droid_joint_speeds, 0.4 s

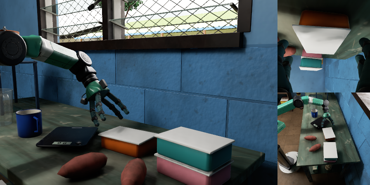R joints 50 63 44 -41 77 6, 358 -614 104, -49 -41 -77, 69 -72 -6, 126, tips 18 -74 147, 18 74 147, -18 74 147, -18 -74 147. Torso joints 834. Camera -551 -446 335, 95 -28 -15, -29 -96 0

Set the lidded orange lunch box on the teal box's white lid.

[-0.08, 0.10, -0.10, 0.03, 0.09, 0.27, 0.00, 0.000, 0.000, 0.000, 0.000, 0.000, 0.000, 0.000, 0.000, 0.000, 0.000, 0.000, 0.000, 0.000]
